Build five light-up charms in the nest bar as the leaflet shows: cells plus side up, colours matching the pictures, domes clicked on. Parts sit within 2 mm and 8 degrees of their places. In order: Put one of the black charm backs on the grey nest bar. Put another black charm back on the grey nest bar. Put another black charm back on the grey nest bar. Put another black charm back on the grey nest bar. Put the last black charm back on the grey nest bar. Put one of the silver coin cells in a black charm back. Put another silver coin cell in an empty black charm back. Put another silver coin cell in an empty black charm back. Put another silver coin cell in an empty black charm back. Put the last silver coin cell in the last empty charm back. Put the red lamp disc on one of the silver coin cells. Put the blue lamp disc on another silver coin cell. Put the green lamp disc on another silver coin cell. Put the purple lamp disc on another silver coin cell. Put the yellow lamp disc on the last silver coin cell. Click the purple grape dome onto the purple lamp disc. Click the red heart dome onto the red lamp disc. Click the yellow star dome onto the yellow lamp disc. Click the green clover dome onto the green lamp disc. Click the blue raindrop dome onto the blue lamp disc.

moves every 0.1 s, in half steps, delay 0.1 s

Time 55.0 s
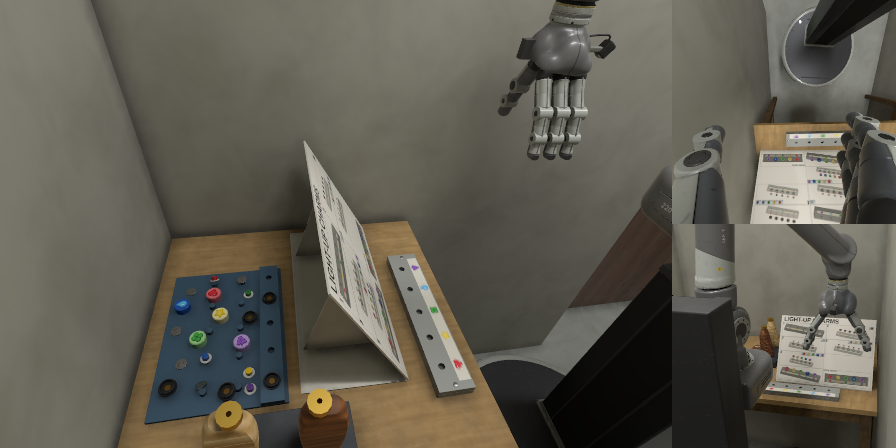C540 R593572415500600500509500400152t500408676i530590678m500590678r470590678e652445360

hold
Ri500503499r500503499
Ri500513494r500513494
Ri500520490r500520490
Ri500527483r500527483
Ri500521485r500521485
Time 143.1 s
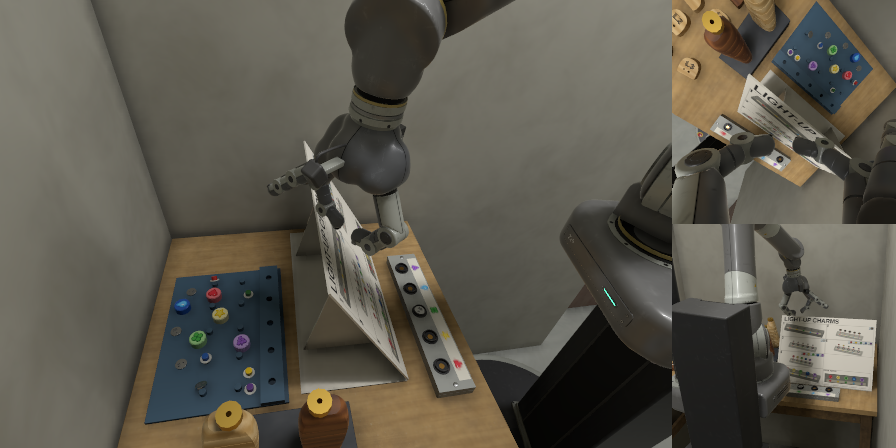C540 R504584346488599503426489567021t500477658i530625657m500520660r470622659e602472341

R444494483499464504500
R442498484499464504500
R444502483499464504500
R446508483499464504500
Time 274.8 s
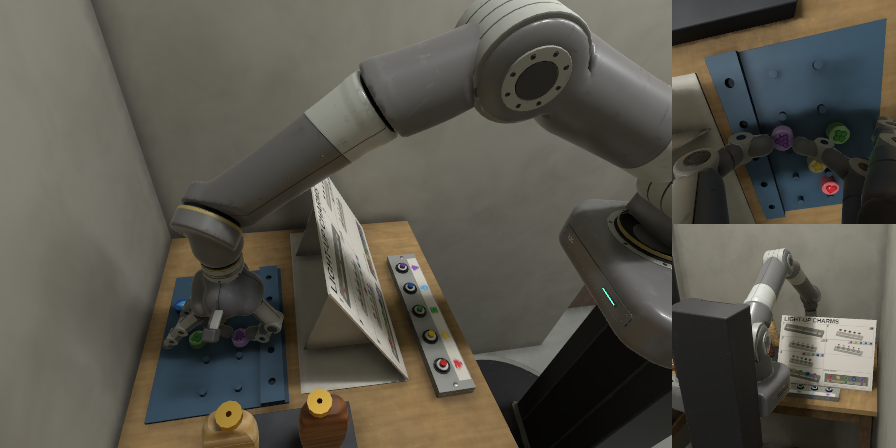C540 R460646345500600500400500508022t500475658i530614665m500520660r470612667e542523343

R500490500t500507497i500493505m500490495r500493505
Ri500492505m500489495r500493504
Rt500508496i500493504m500488494r500493504
hold
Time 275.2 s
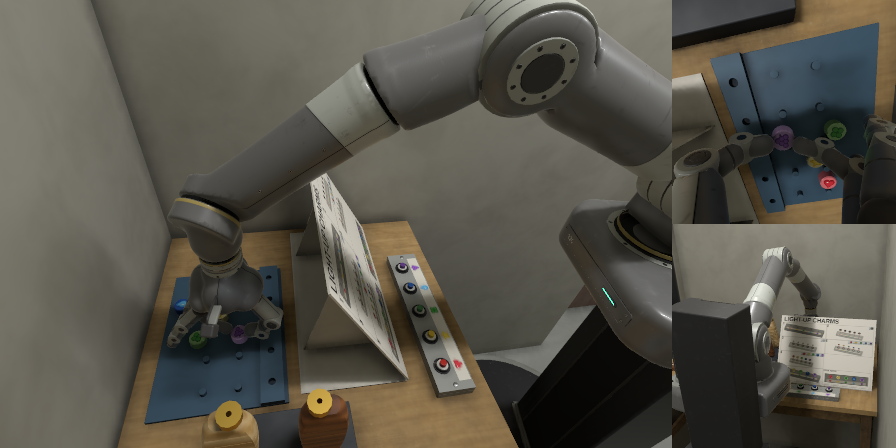C540 R460644345500600500400500508022t500476658i530606671m500520661r470604672e543521343

R500498502i500494503m500487494r500495503
R500484502500504500500i500493503r500495502
R500468502500508500500
R503448503500512500500i500495502r500497501
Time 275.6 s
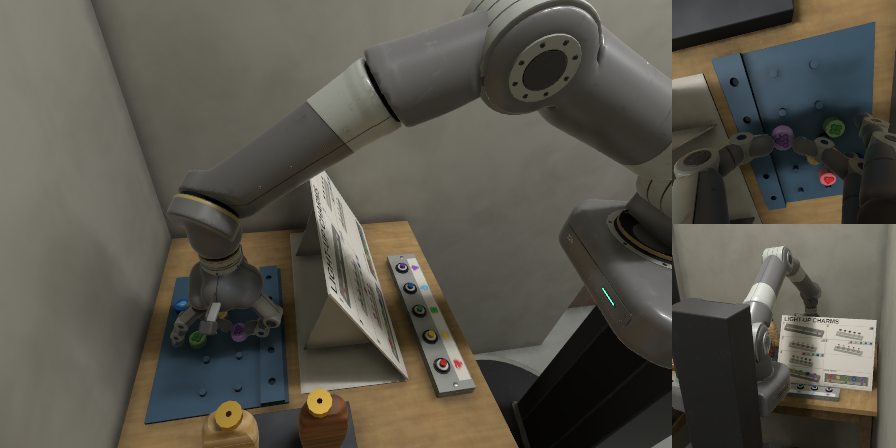C540 R460642345500600500401500510022t500476658i530598674m500520661r470597675e543521343

R506434509500516500500
R510418516500522500500
R517408525500528498500
R523402527500530498500
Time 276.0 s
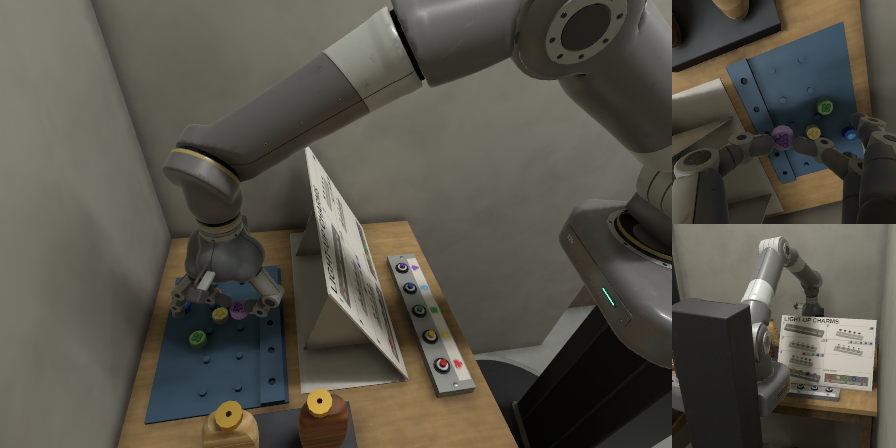C540 R462626348499600500403499525022t500476658i530595676m500520661r470595676e548512343

R531404531500532500500
R537406532500534500500
R544410534500534498500
R548414535501534498500
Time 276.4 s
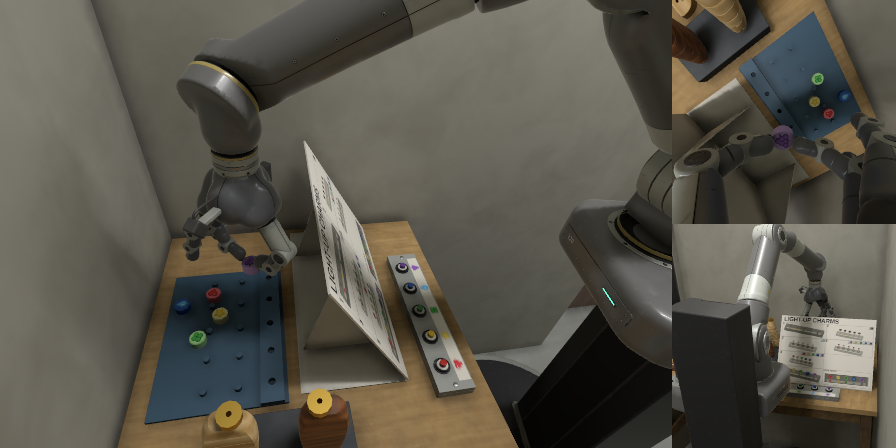C540 R469604354498600500413499549022t500476658i530595676m500520661r470595676e559498344

R555418538501536498500
R563424538500536498500
R568434539500536498500
R574444541501536498500
